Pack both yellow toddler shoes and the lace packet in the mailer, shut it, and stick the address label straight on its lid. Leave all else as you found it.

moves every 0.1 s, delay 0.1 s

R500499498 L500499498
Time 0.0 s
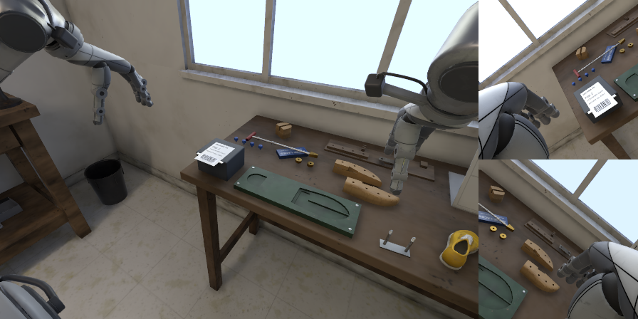C535 R567561335500600500550500587104t509490633i525612635m507613635r489613631e626520263 L434551374500600500450500413104t509510633i525388635m506387635r489387631e367557311 E530535

R500498498 L500497498
R500495499e500496501 L500494499e500494500
R501490499e500491501 L501489499e500489500
R501485498e500486501 L501484498e500485500
R500481498e500483501 L500480498e500481500
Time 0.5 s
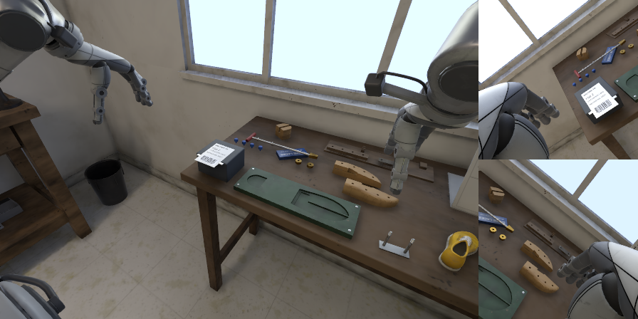C535 R567561335500600500550500587104t509490633i525612635m507613635r489613631e626520263 L434551374500600500450500413104t509510633i525388635m506387635r489387631e367556311 E530535

R500476498e499479501 L500476498e500477500
R500472499e498476501 L500472498e501473501
R500473499e499477501 L501473498e501474501
R500474498e499478501 L501474498e500475501
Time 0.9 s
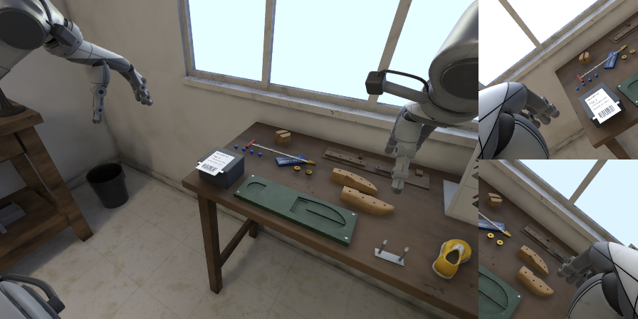C535 R567560334500600500550500587104t509490633i525612635m507613635r489613631e625520263 L434550374500600500450500413104t509510633i525388635m506387635r489387631e367556311 E530535

R501478498e500480501 L500478499e500478500
R501477499e500479501 L500477499e500477500
R500477499e499478501 L500476498e500476500
R500479498e499480501 L501478498e500479500
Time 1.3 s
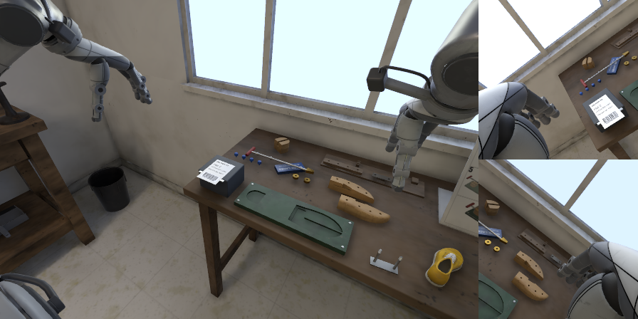C535 R567559334500600500550500587104t509490633i525612635m507613635r489613631e625520263 L434549374500600500450500413104t509510633i525388635m506387635r489387631e367555311 E530535

R500481498e500482501 L500480498e500481500
R501478499e500481501 L501479498e500479501
R501478499e500480501 L501478498e500478500
R500478498e500480501 L500478498e500478500
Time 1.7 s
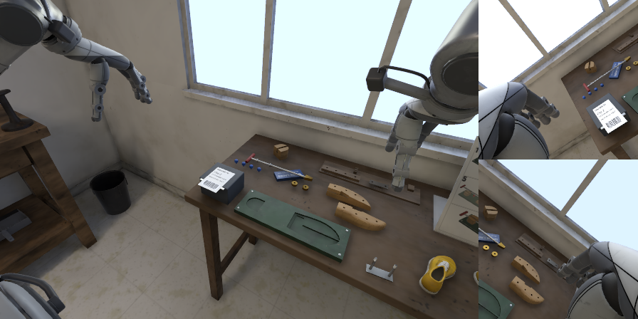C535 R567559335500600500550500587104t509490633i525612635m507613635r489613631e625519263 L434549374500600500450500413104t509510633i525388635m506387635r489387631e367555311 E530535

R500480498e500480501 L500479498e500479500
R500478498e499480501 L500478499e500478501
R501480498e500481501 L501479499e500479501
R501478498e500480501 L501477498e500477500
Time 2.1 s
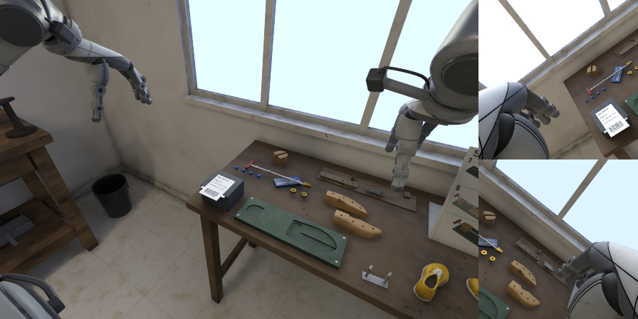C535 R567559334500600500550500587104t509490633i525612635m507613635r489613631e625519263 L434549374500600500450500413104t509510633i525388635m506387635r489387631e367555311 E530535

R500477498e499479501 L500476498e500477500
R500479498e499481502 L500479498e500480500
R500479498e500481502 L500479498e500479500
R500476499e499478501 L501476498e500476500
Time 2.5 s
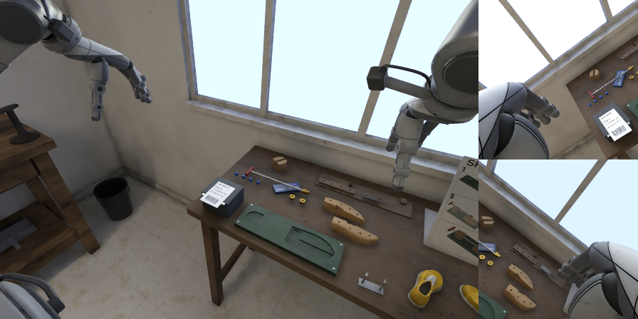C535 R567559334500600500550500587104t509490633i525612635m507613635r489613631e625519263 L434549374500600500450500413104t509510633i525388635m506387635r489387631e367555311 E530535

R501479499e499480501 L501478498e500478500
R501481498e500482501 L500480498e500480500
R501479498e500481501 L500479498e500479500
R500478498e499480501 L500478498e500479500
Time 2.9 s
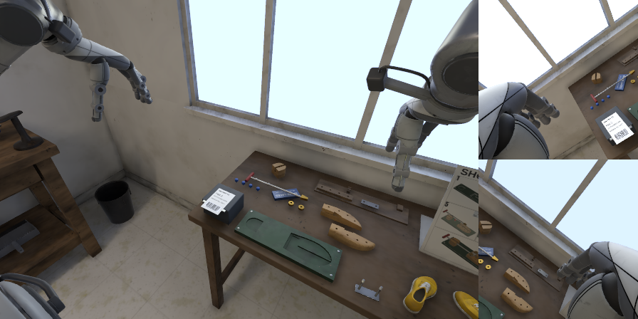C535 R567559334500600500550500587104t509490633i525612635m507613635r489613631e625520263 L434549374500600500450500413104t509510633i525388635m506387635r489387631e367555311 E530535

R500480498e499482501 L501480498e500480501
R500484498e500484502 L501483498e500483500
R501488498e501487502 L501488498e500487499
Re500493502 L500493498
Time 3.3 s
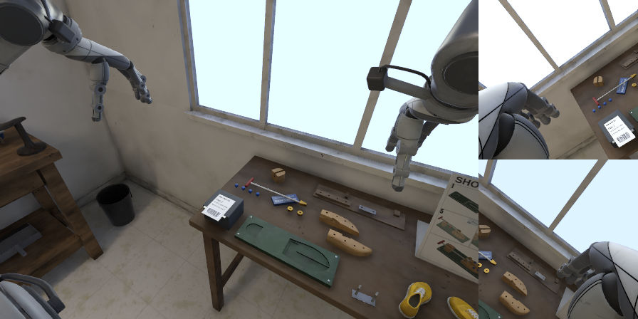C535 R567559334500600500550500587104t509490633i525612635m507613635r489613631e625519263 L434549374500600500450500413104t509510633i525388635m506387635r489387631e367555311 E530535

R500498498
hold
hold
hold
